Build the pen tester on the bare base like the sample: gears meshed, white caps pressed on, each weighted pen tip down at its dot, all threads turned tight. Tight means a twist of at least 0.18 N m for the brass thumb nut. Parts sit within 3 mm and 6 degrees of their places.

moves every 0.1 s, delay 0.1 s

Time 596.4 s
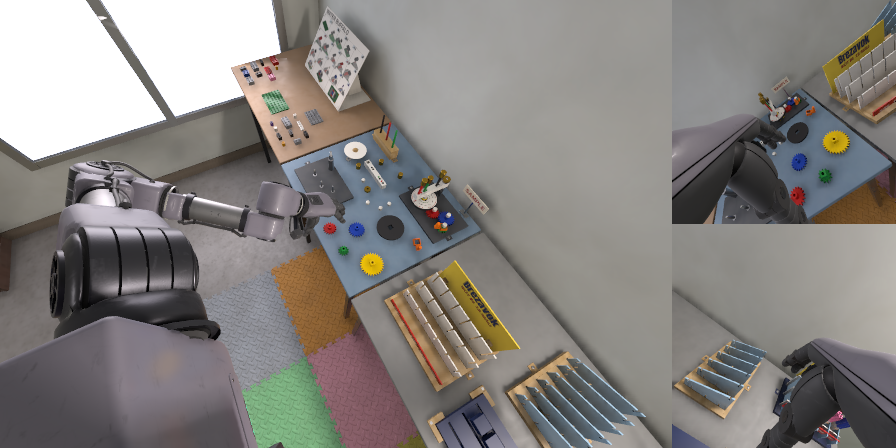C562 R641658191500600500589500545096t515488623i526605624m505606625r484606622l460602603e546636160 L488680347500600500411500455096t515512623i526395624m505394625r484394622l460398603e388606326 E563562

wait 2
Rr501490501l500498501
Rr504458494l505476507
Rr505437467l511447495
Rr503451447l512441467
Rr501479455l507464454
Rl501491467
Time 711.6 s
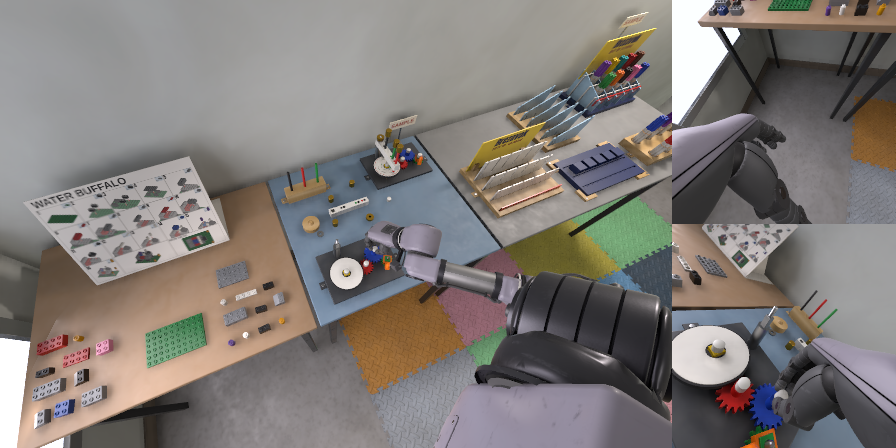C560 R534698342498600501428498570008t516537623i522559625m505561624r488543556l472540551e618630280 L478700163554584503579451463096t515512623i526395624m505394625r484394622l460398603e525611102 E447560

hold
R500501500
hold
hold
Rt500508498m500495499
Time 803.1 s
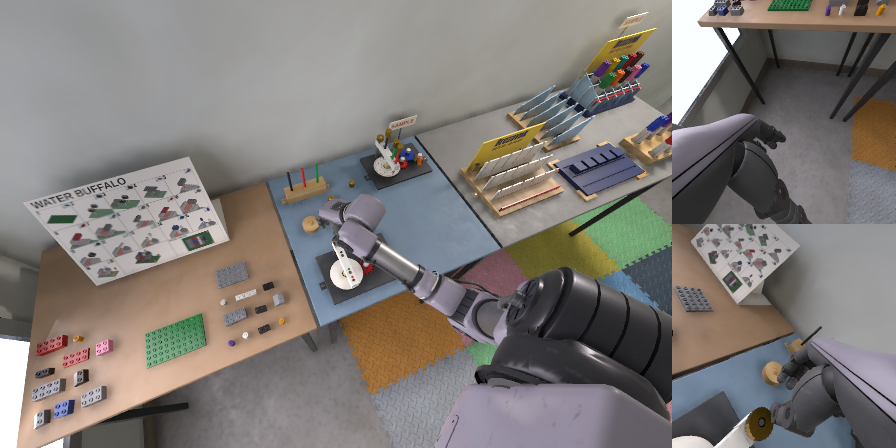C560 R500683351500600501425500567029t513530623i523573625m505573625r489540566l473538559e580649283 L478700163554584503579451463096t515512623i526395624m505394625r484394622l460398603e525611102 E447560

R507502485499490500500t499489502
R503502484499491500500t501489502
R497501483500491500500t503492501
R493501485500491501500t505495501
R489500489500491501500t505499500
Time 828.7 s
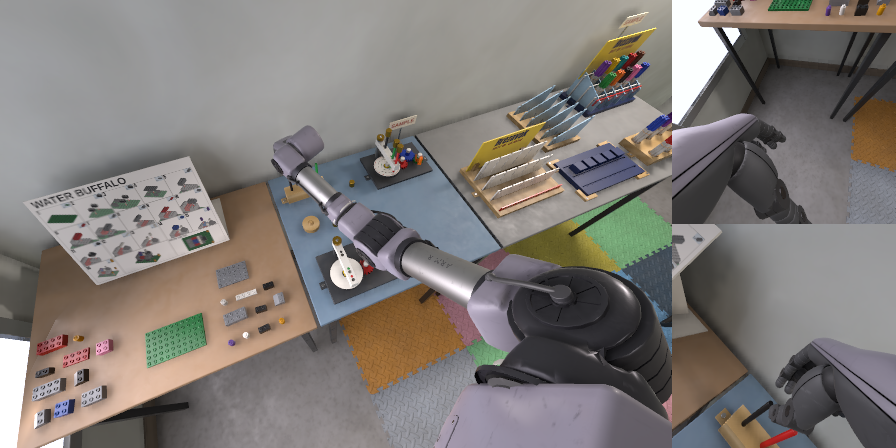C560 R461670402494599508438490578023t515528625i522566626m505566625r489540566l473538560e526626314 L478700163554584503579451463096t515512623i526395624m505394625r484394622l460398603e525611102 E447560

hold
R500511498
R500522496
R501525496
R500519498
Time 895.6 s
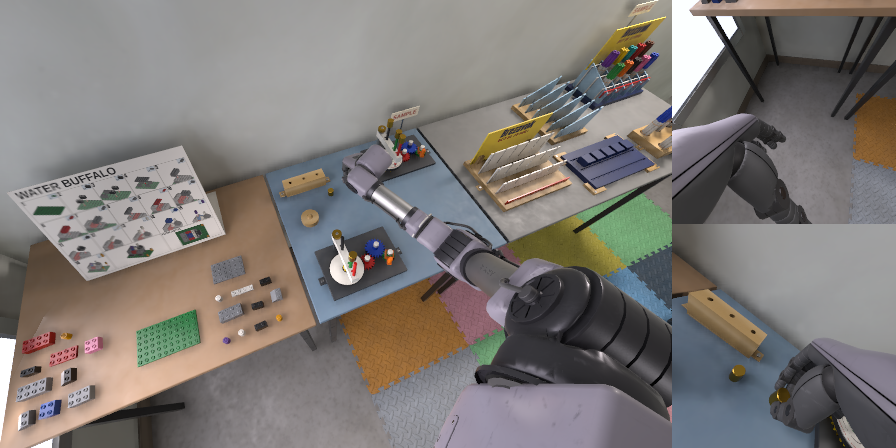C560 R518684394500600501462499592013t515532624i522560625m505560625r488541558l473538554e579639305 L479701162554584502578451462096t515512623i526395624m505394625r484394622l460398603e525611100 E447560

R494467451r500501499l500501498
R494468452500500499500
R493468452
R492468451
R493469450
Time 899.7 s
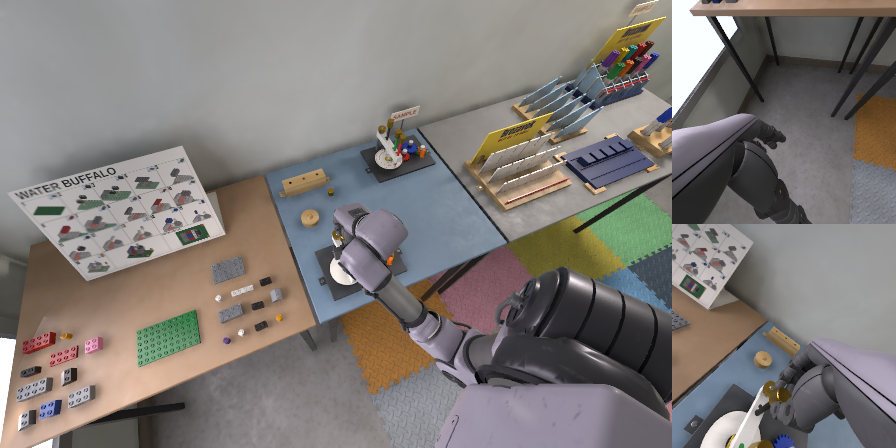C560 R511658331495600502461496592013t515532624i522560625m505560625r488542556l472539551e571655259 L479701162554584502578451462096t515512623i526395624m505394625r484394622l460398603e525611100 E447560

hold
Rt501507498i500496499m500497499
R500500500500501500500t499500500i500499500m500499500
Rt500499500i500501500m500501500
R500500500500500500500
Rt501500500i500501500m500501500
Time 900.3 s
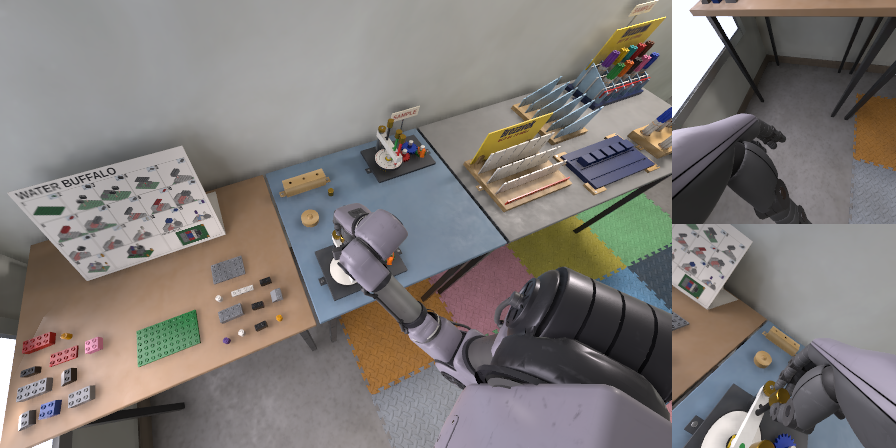C560 R511658330495600502462497592017t515530624i522561626m505561625r488542556l472539551e571655258 L479701162554584502578451462096t515512623i526395624m505394625r484394622l460398603e525611100 E447560

Rt500499500i500501500m500501500
Rt500495500i501506500m500506500
Rt500493500i501508500m500508500r500499505l500499504
Rt500495500r500498506
Rt500498500r500498506l500499505
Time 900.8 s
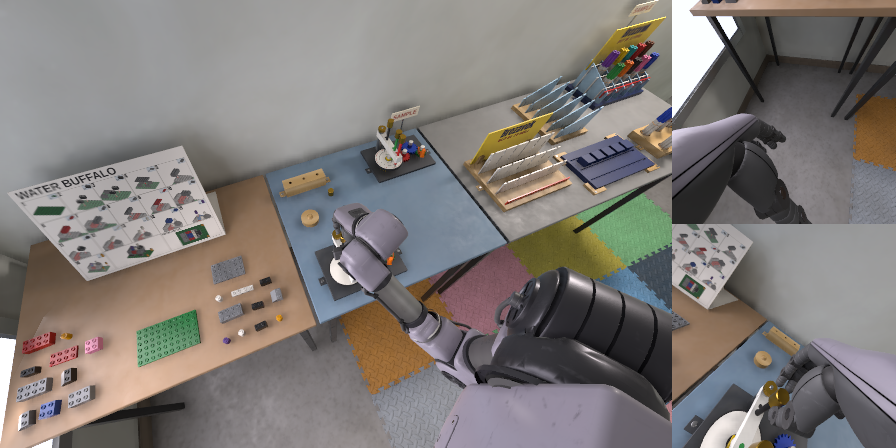C560 R511658331495600502462496592030t515524624i522569626m505569625r489541560l473538554e571655259 L479701162554584502578451462096t515512623i526395624m505394625r484394622l460398603e525611100 E447560

Rr500499505l500499504
R500498500l500499503
R500490500r500500502l500500502
R499482502500499500500t500499500i500501500m500501500
R497482514500496499500r500500501l500500501
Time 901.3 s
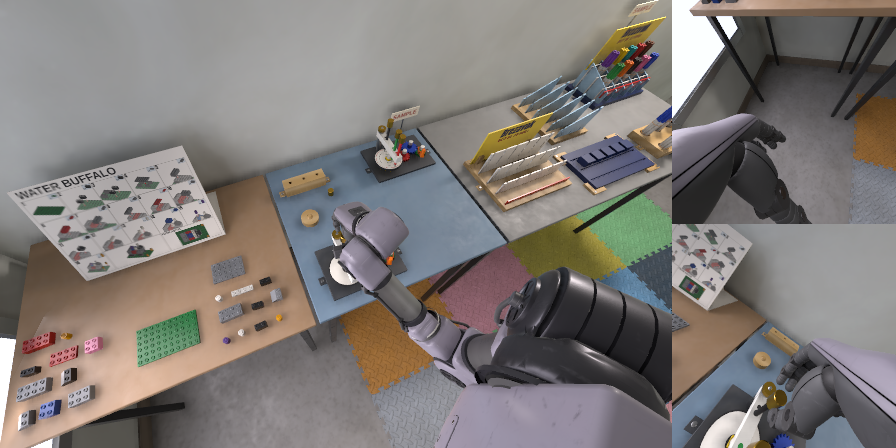C560 R511655331495600502461496592032t515523624i523570626m505570625r489540565l473538559e569655261 L479701162554584502578451462096t515512623i526395624m505394625r484394622l460398603e525611100 E447560

R495489527500493498500
R495501540501489497500
R494513545501486496500
R493522546502485496500
R492526545502485497500
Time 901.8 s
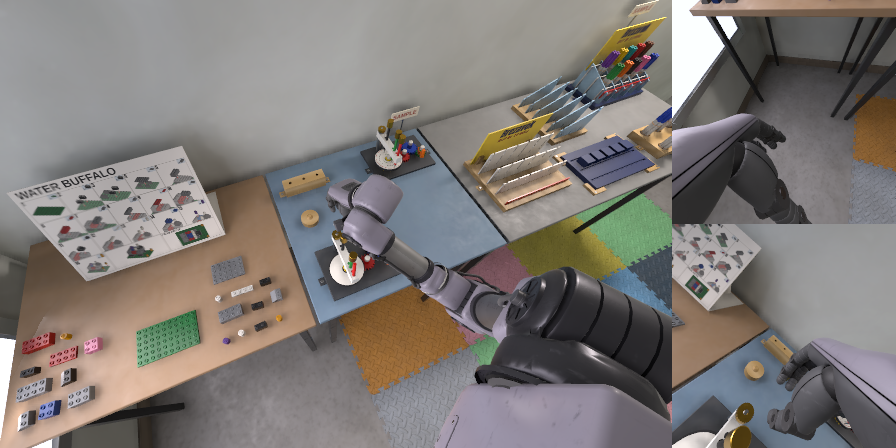C560 R508657349501600503444498583033t515523624i523571626m505571625r489540566l473538560e582647288 L479701162554584503578451462096t515512623i526395624m505394625r484394622l460398603e525611100 E447560

R492528544502485498500
R493529544503485497500
R493530543503485497500
R492531542503484498500
R493531541504484498500
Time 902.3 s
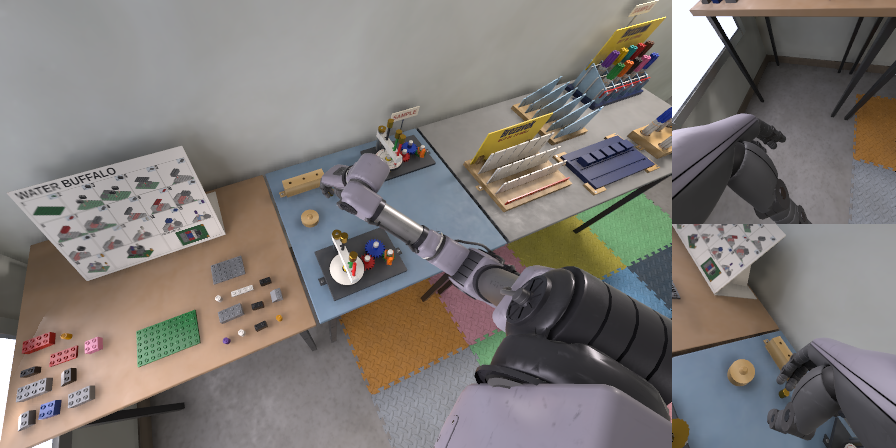C560 R505671371505600506424500565033t515523624i523571626m505571625r489540566l473538560e581641301 L479701162554584503578451462096t515512623i526395624m505394625r484394622l460398603e525611100 E447560

R494531542504485497500
R493530541504485498500
R492531542504485498500
R493526537504487498500
R495520529504490498500
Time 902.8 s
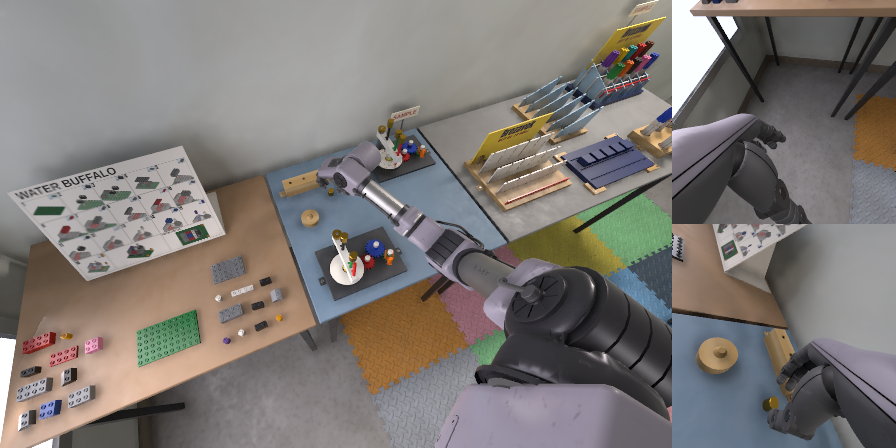C560 R502686393507599513410500543033t515523624i523571626m505571625r489540566l473538560e566637310 L479701162554584503578451462096t515512623i526395624m505394625r484394622l460398603e525611100 E447560

R497511516503494499500
R499505506501497500500
R499501500
hold
hold
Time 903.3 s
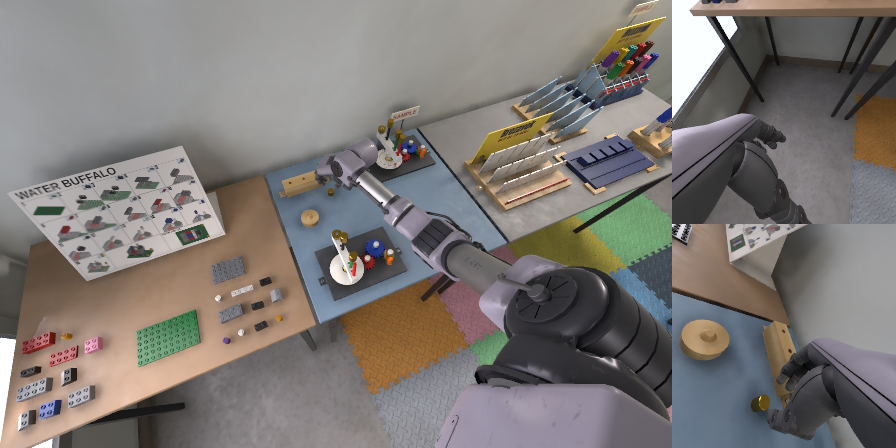C560 R501689397506599516408500538033t515523624i523571626m505571625r489540566l473538560e562635313 L479701162554584502578451462096t515512623i526395624m505394625r484394622l460398603e525611100 E447560

hold
R501513499
R502524497
R501528497
R500521498
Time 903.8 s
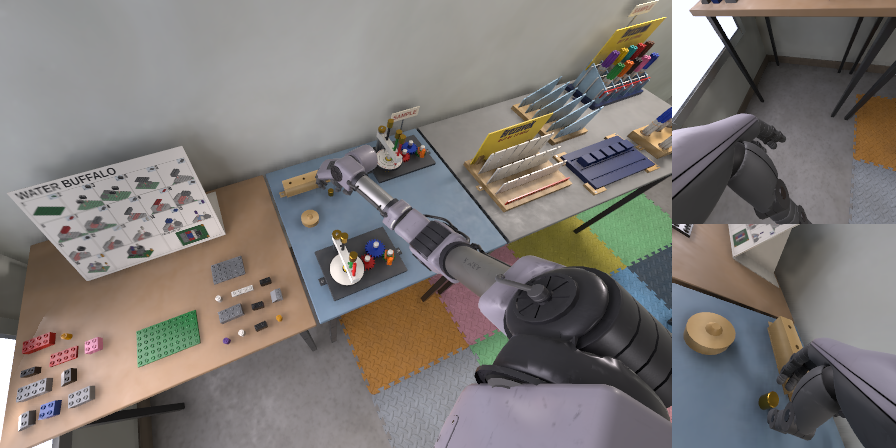C560 R501696396506599516408500538033t515523624i523571626m505571625r489540566l473538560e560636312 L479701161554584502578451462096t515512623i526395624m505394625r484394622l460398603e525611100 E447560

R500511500
hold
hold
hold
R499500501t500502500i500497500m500498500
R498500501t500503500m500499500
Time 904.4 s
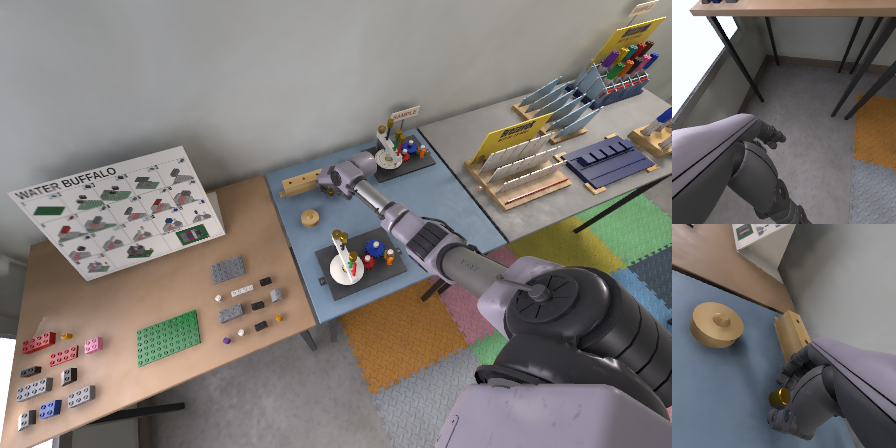C560 R501699396506599516408500538032t515523624i523570626m505570625r489540566l473538560e559636312 L479701162554584502578451462096t515512623i526395624m505394625r484394622l460398603e525611100 E447560

Rt501508499i500496499m500497499r500500498l500500499
Rt500502500i500497500m500497500r500501500l500501500
Rt500504500i500495500m500496500l500500501
Rm500496500r500500501l500500501
Rt500503500i499494500m500495500
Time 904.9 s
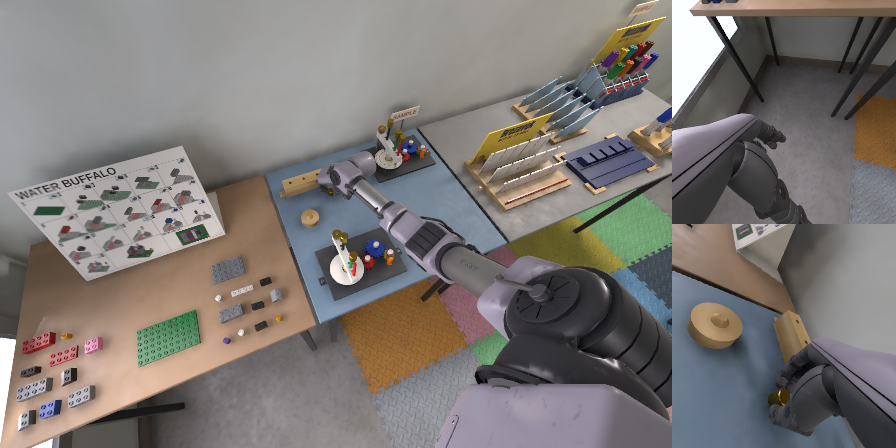C560 R501699396506599516408500538020t515529624i522564625m505565625r489540566l473538560e558636312 L479701162554584502578451462096t515512623i526395624m505394625r484394622l460398603e525611100 E447560

Rt500504500m500496500
Rm500496500
Rt500501500i500498499m500500499
Rt501506498i500496498m500498499r500500499l500500498
Rt501511497i500494498m500496499r500500497
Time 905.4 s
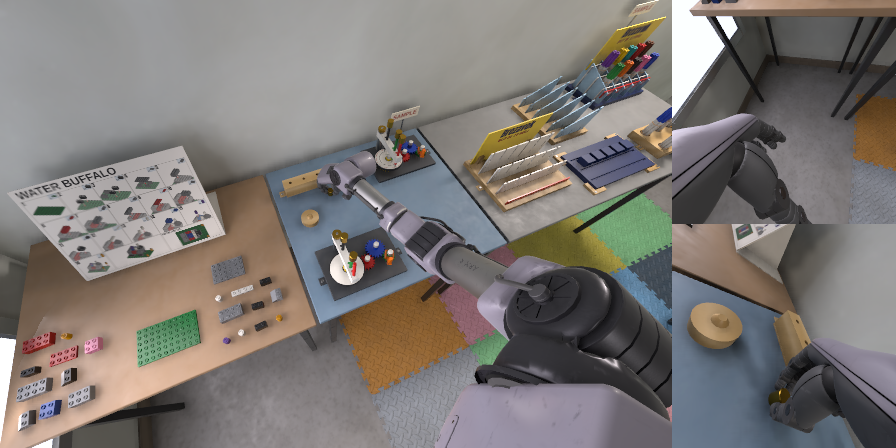C560 R501699396506599516408500538016t515531624i522561625m505562625r489540566l473538560e558636312 L479701162554584502578451462096t515512623i526395624m505394625r484394622l460398603e525611100 E447560

Rt501512496i499493498m500496498l500500497
Ri499492498m500495498r500500497
Rt501512497r500500497l500500498
Rr500500497l500500498
Rm500495498r500500497l500500498
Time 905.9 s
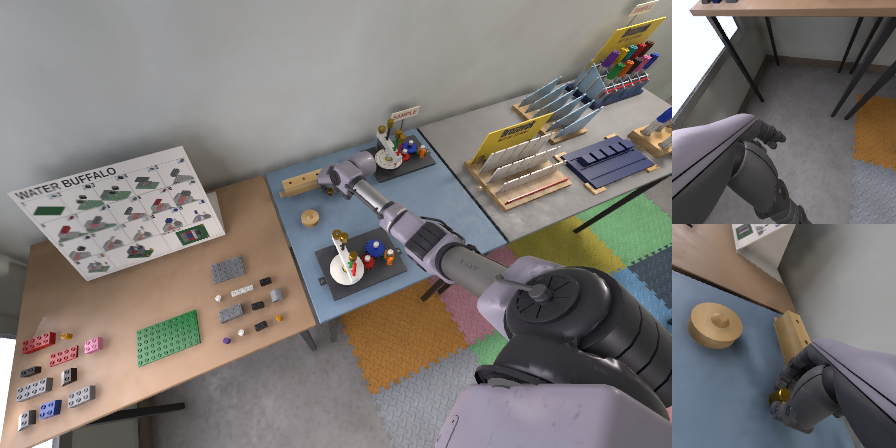C560 R501699396506599516408500538013t515532624i522560625m505561624r489540561l473538556e558636312 L479701162554584502578451462096t515512623i526395624m505394625r484394622l460398603e525611100 E447560

Rt502513496r500501497l500500498
R500499500l500501498 L500499500
R500495500t502512496r500501498l500501498e500495500 L500495500e500495500
R500488500e499488500 L500488500e500488500
R500479501r500501498l500501498e500481500 L500480500e500480499
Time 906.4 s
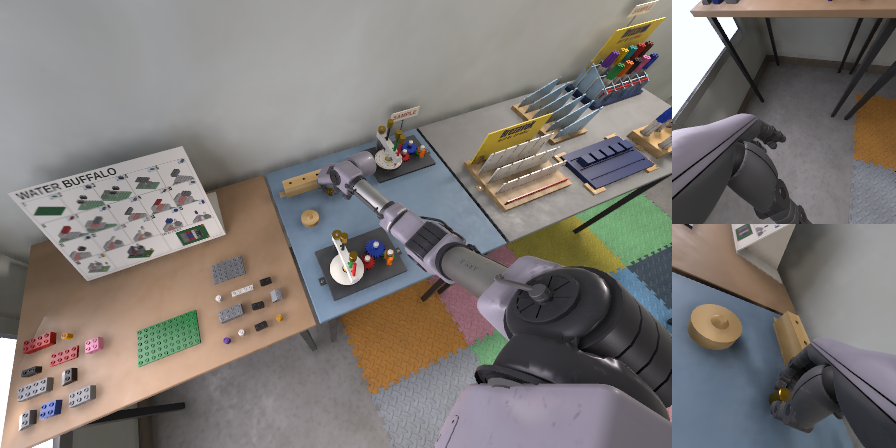C560 R501697396506599516408500538013t515532624i522560626m505561624r488541557l473539553e558634312 L479699162554584502578451462096t515512623i526395624m505394625r484394622l460398603e525609100 E447560

R500473501e502479500 L500474500e498475497
R500473500e502478500 L500474500e498474497
R500476499e501479499 L500476500e499477499
R500478500e500479500 L500478500e500478500
R500479501e499478500 L500479500e500479500
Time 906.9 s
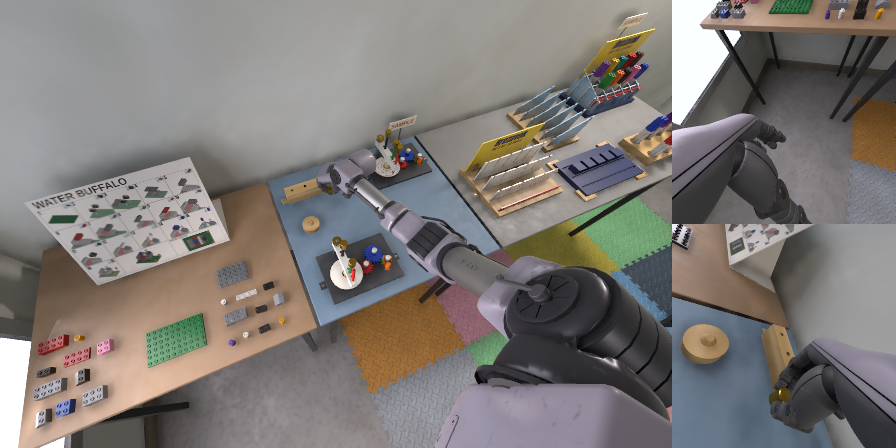C560 R497694398506599516407500537013t515532624i522560626m505561624r488542556l472539551e556633314 L478696163554584503579451463096t515512623i526395624m505394625r484394622l460398603e524607101 E447560

R500482500e498478500 L500482500e502482503
R500488500e497482499 L500489500e504488506
hold
hold
hold
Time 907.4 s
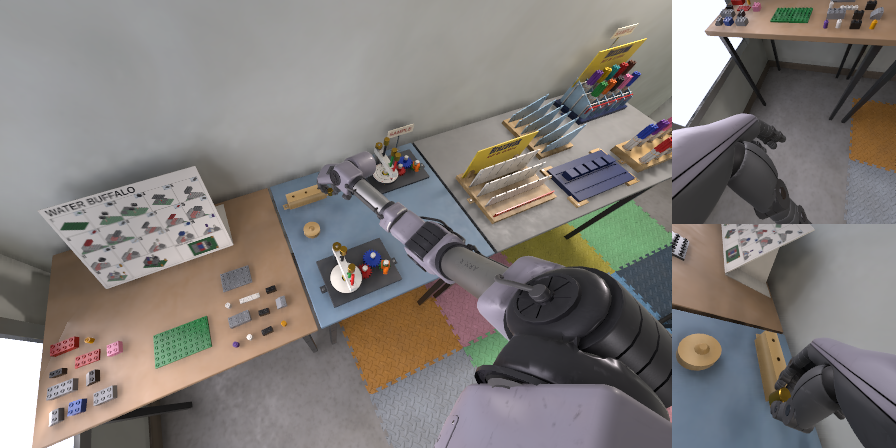C560 R496699400506599516408500539013t515532624i522560626m505561624r488542556l472539551e552636314 L473701165554584502578451461096t515512623i526395624m505394625r484394622l460398603e518612103 E447560

hold
hold
R501486495500495500500
R503473488500490500500
R506466478500485500500
R507468468499482500500
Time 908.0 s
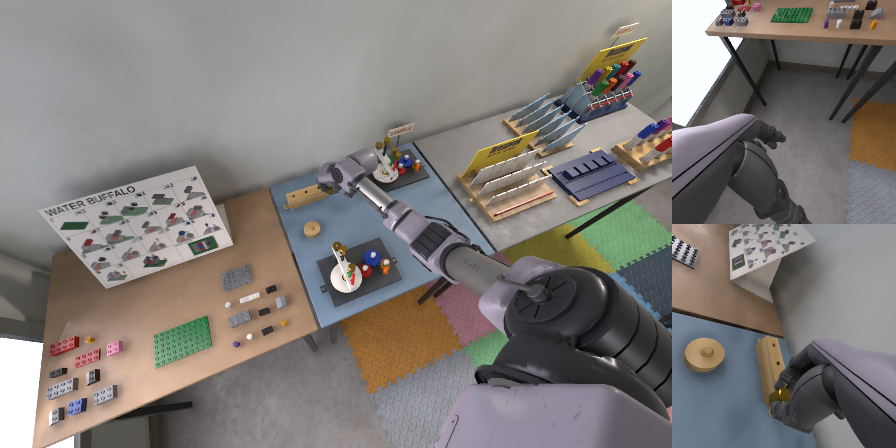C560 R497692397505598517405500530013t515532624i522560626m505561624r488542556l472539551e561636314 L473701165554584502578451461096t515512623i526395624m505394625r484394622l460398603e518611103 E447560

R508471461499480500500 L500500500
R509475457499479500500
R510479455499480500500
R510481453498480501500
R510483452498480501500
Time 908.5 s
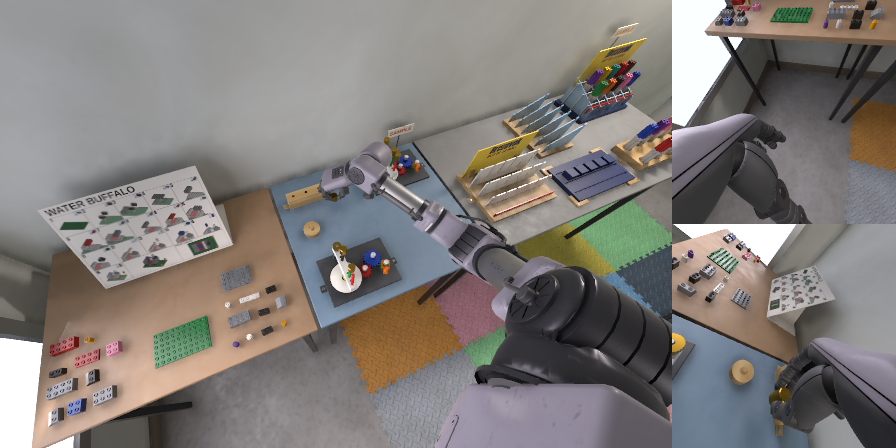C560 R501679376500598518400500497013t515532624i522560626m505561624r488542556l472540551e583633312 L472701165554584502578451461096t515512623i526395624m505394625r484394622l460398603e518611103 E447560

R510485453498480500500
R510487452499479500500
R510488452499479500500i499491497r500501500l500501499
R510489451498480500500
R510490451498480500500
